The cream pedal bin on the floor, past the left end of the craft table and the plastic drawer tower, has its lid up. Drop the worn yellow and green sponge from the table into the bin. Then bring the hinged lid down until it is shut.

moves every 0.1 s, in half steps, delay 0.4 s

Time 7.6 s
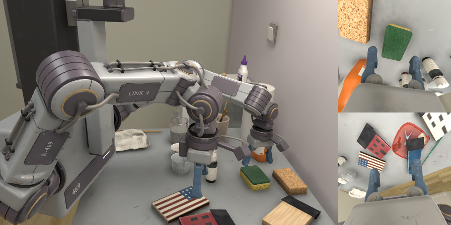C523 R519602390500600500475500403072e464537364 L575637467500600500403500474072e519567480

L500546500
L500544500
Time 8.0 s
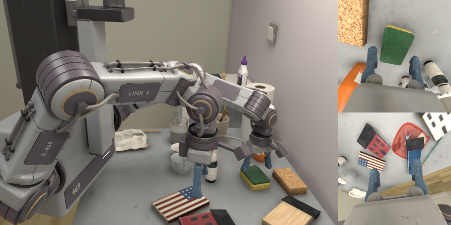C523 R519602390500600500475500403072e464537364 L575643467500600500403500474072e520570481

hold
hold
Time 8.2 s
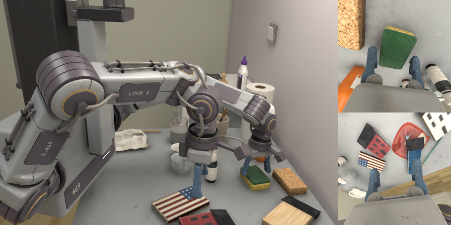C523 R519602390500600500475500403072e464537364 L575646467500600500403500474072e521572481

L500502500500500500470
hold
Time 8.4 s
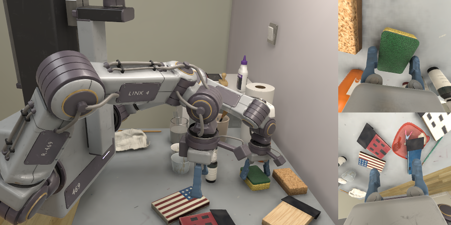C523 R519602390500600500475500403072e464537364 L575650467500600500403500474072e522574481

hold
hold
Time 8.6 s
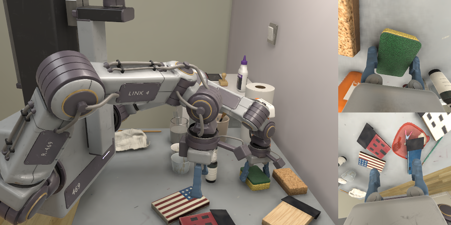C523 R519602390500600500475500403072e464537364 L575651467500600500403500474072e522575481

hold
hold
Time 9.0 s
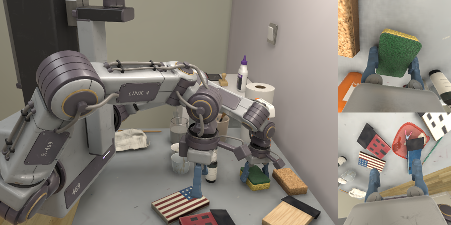C523 R519602390500600500475500403072e464537364 L575652467500600500403500474063e522575482

hold
hold
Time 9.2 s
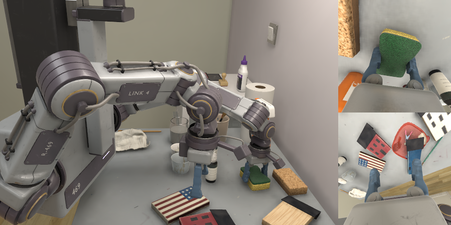C523 R519602390500600500475500403072e464537364 L575652467500600500403500474047e522575482

L500500500
hold
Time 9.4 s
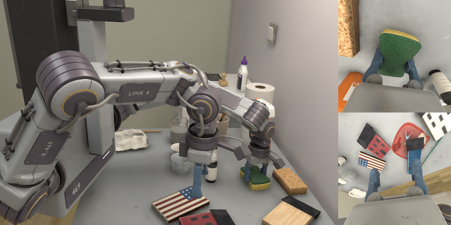C523 R519602390500600500475500403072e464537364 L575652467500600500403500474044e522575482

hold
R486502503500492500500 L500478500
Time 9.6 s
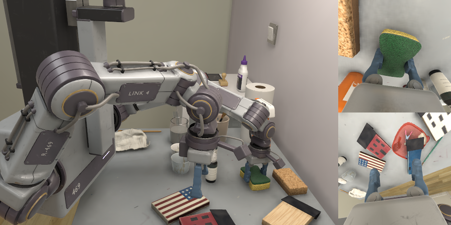C523 R519602390500600500475500403072e464537364 L575652467500600500403500474042e522575481

R471502507500482500500 L500452500
R451504514500470500500 L500414500500502500500
R436506519500460500500 L500386500500504500500
R424508520500454500500 L500366500500508500500
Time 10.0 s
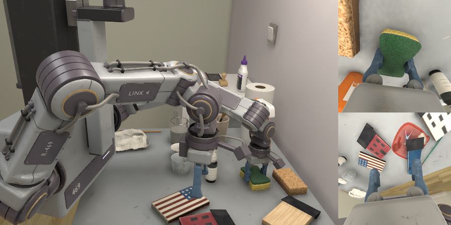C523 R519602390500600500475500403072e464537364 L575652467500600500403500474042e522575481

R417508522500452500500 L498356499500512500500
R415508523500450500500 L495352502500516500500
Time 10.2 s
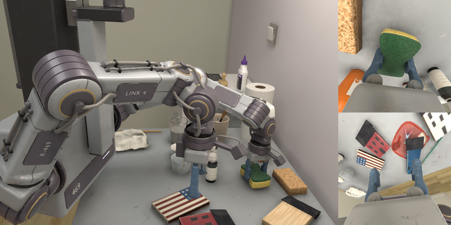C523 R517602391500600500480500402072e464537363 L575648467500600500403500474042e521573481

R413508522499448502500 L491352507500518500500
R413510522501448503500e476500464 L473360523502520501500
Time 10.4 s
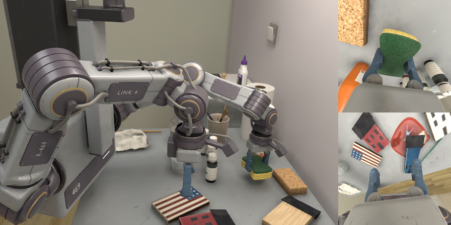C523 R512602392500600500491500400072e461536361 L575638467500600500403500476042e520569481

R415510523501448503500e486506462 L454374542502522501500
R415510523501448503500e497512460 L432402565502522501500
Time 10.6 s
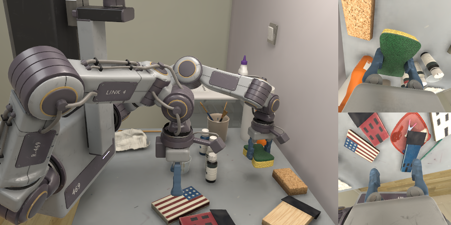C523 R505603394501600500504500400072e458534358 L575627467500600500402500479042e518564478

R415508523500448500500e498510464 L413430583500522500500
R416508524500450500500e500510470 L402456594499520502500
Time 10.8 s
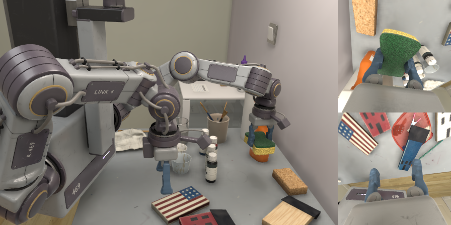C523 R499604396501600500518499402072e454533356 L574616468500600500401500484042e515559475

R420508521500452500500e504512474 L401474593499520502500
R432506517501460503500e506510481 L413486579501516503500
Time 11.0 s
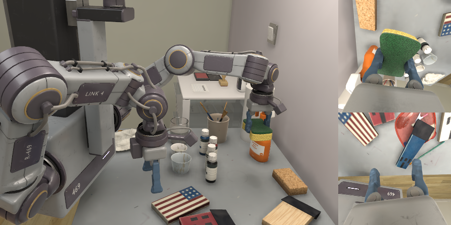C523 R490605398500600500535500406072e453534352 L570604473501600500400501491042e509550476

R449506513501468503500e505506487 L431492560501512503500
R468502508e502504494 L459496537
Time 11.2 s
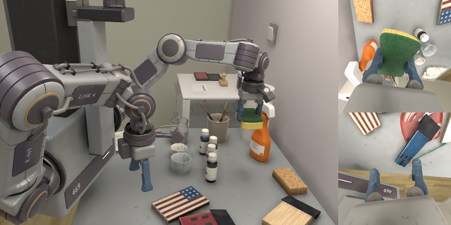C523 R485605399501600500545500410072e452534350 L564600478501600500400501495042e506547480

R483502504499490502500 L479498519
hold
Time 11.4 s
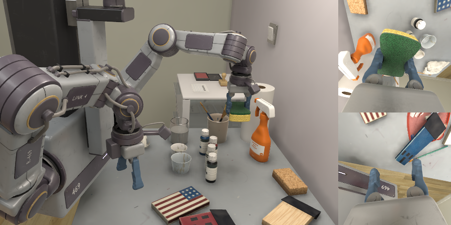C523 R479606401501600500556499417072e452535348 L557598485501600500400501500042e499542489

hold
hold
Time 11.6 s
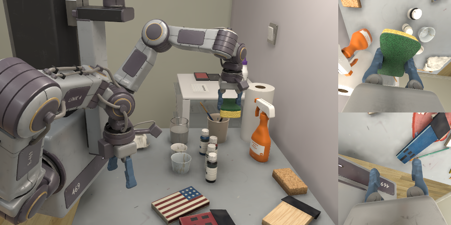C523 R475606402501600500563500422072e453536347 L551597490501600500400501504042e494540495

hold
B499501500
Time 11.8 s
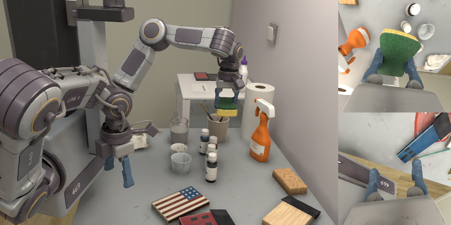C523 R474606402500600500564500424072e453536346 L550597491500600500400500504042e492539497

B498504500
B498509501
B497515501
B495520501
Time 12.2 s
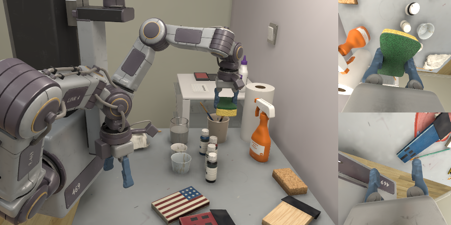C523 R473606402500600500565500424072e453536347 L550597491500600500400500504042e492539497

B493524501
B492529502
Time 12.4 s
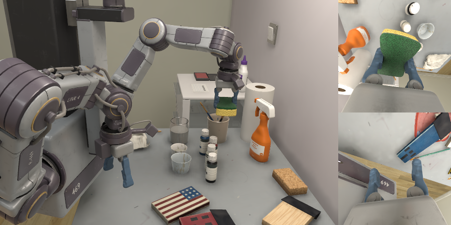C523 R473606403500600500565500424072e453536347 L549597492500600500400500504042e491539497

B491534502
B490538502
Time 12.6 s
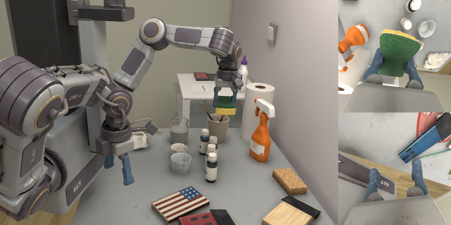C523 R473606406500600500565500424072e453536350 L550597495500600500400500504042e491539500

B489542502
B487546502
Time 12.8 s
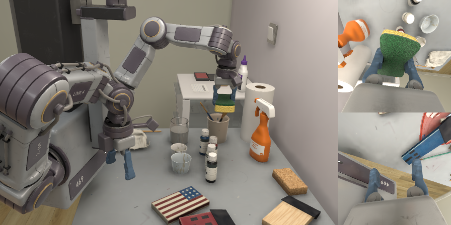C523 R473606411500600500565500424072e453536355 L549597500500600500400500504042e491539506

B485549502
B483553503
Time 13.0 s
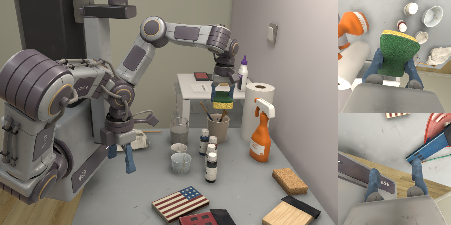C523 R474606421500600500565500424072e453536367 L549597510500600500400500504042e491539517

R499500502 B483556503
B482560503
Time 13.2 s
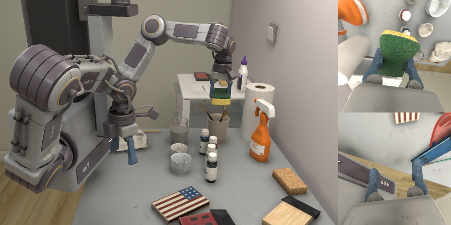C523 R473606430500600500565500424072e453536377 L549597520500600500400500503042e490539528

B482562503
B481565503
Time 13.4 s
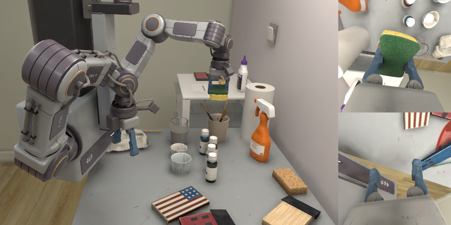C523 R473606439500600500566500424072e453536383 L548597529500600500400500503042e490539533

B480567503
B480569504
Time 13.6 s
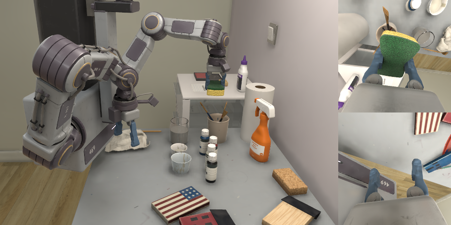C523 R472606455500600500566500425072e453536402 L547597545500600500400500503042e489539553

B480570504
B480572504
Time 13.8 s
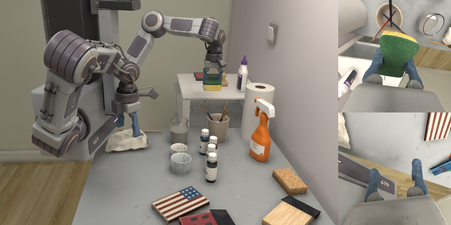C523 R472606466500600500566500425072e453536409 L546597556500600500400500502042e488539560

B480573503
B480573503
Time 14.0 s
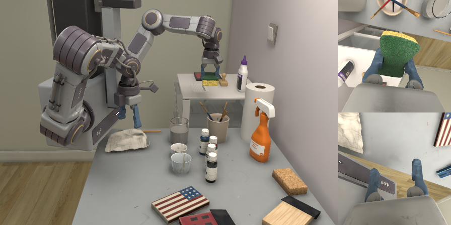C523 R471606481500600500567500425072e452536424 L545597571500600500400500502042e487539575

B479573504
B480573504
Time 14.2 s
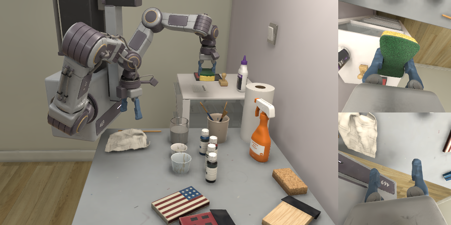C523 R471606501500600500567500426072e452536448 L544597592500600500400500501042e485539599

B480573504
B481572504
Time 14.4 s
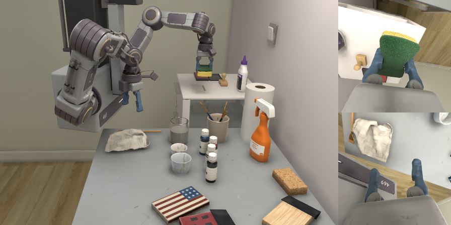C523 R470606513500600500567500426072e452536456 L543597605500600500400500501042e485539608

B481571504
B482570503
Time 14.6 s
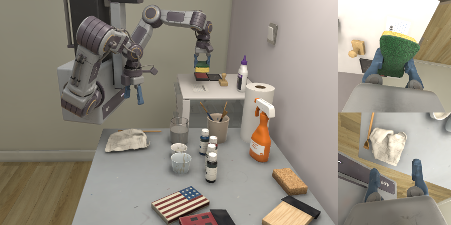C523 R469606529500600500568500427072e451536473 L542597621500600500400500500042e483539624

B482568503
B483566503
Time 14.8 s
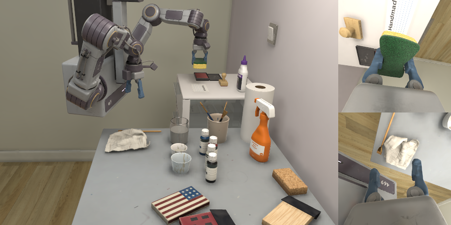C523 R469606546500600500568500427072e451536489 L540597638500600500400500500042e482539641

B483563503
B484560503
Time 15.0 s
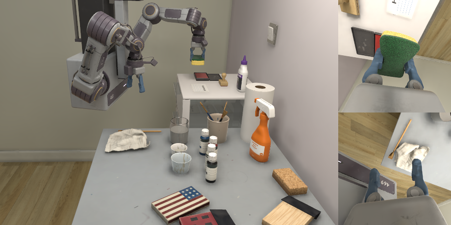C523 R468606562500600500569500427072e450536505 L539597655500600500400500499042e481539657

B485557503
B486554503
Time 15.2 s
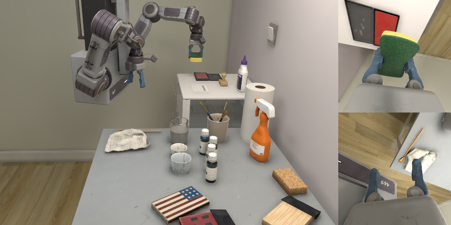C523 R467606577500600500569500428072e450536520 L538597671500600500400500499042e480539672

B487551503
B488547502
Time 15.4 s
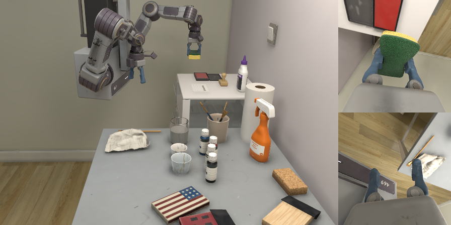C523 R467606592500600500569500428072e450536535 L537597685500600500400500498042e479539687

B489543502
B490538502
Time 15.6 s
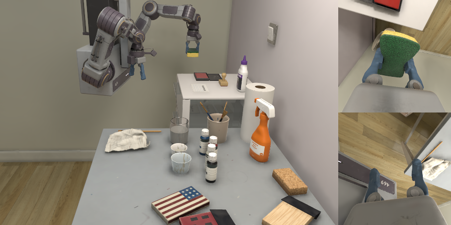C523 R466606608500600500570500428072e449536553 L536597702500600500400500497042e477539706

B491534502
B492529501
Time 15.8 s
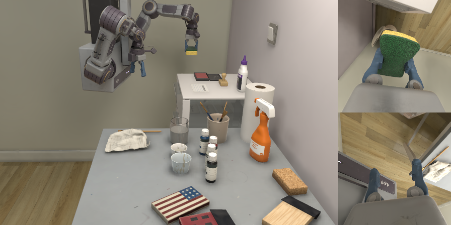C523 R465606616500600500570500429072e449536559 L535597710500600500400500497042e476539711

B493525501
B495520501
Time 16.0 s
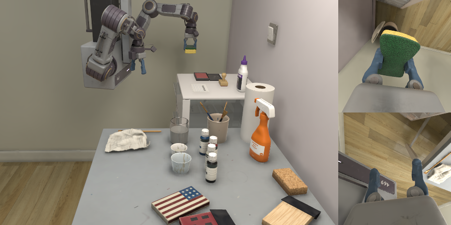C523 R465606626500600500570500429072e448536569 L534597720500600500400500497042e476539721

B496515501
B497510501
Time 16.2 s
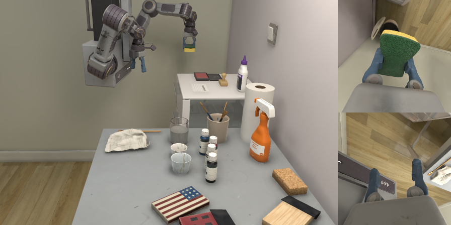C523 R464606634500600500570500429072e448536577 L533597729500600500400500497042e475539729

B499505500
hold
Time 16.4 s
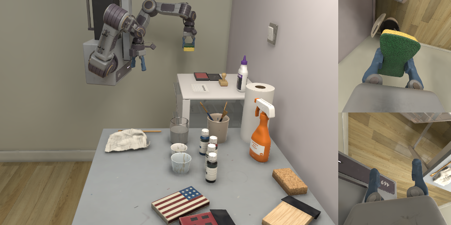C523 R464606640500600500570500429072e447536582 L532597734500600500400500496042e474539735

hold
hold
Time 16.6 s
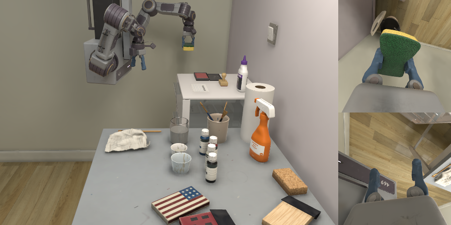C523 R463606644500600500571500429072e447536587 L532597739500600500400500496042e474539739

hold
hold
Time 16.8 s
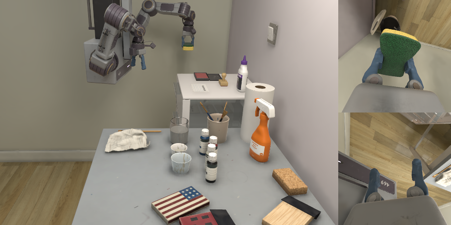C523 R463606645500600500571500429072e447536587 L532597740500600500400500496042e474539740

hold
hold
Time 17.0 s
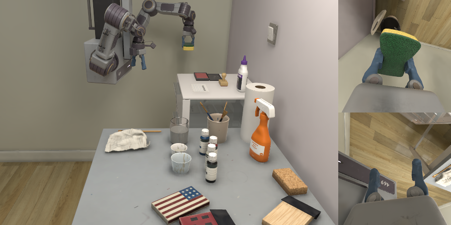C523 R463606644500600500571500429072e447536587 L532597739500600500400500496042e474539740

R500508500e500508500 L500508500e500508500
R500520500e500520500 L500520500e500520500
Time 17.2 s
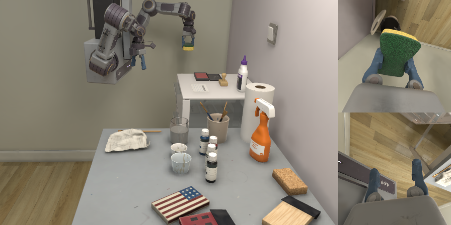C523 R463606644500600500571500429072e447536587 L532597739500600500400500496042e474539740

R500536500e500536500 L500536500e500536500
R500550500e502548501 L500550500e499548502
R500564500e504556500 L500564500e501558507
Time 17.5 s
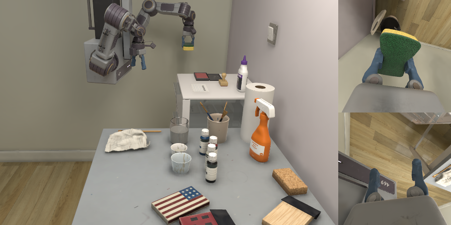C523 R463606644500600500571500429072e447536587 L532597739500600500400500496042e474539740

R500566500e504558500 L500566500e501560507
R500564500e504558502 L500564500e500560504
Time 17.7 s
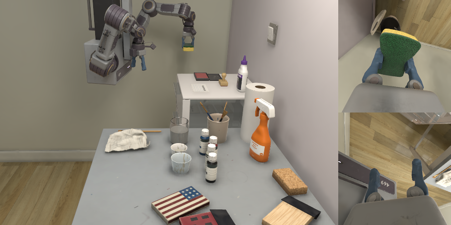C523 R463608644500600500571500429072e447537587 L532599739500600500400500496042e474540740

R500558500e500558500 L500560500e499558502
R500558500e500558500 L500558500e500558500
